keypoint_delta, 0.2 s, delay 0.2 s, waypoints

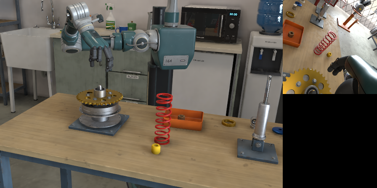R -149 296 1159, 0 100 -1, 78 0 -62, 74, tips 15 2 124, 23 91 125, 6 92 126, -10 41 66, -21 39 59. Camera 539, 1 33 94, 100 -3 0

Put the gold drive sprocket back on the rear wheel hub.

done
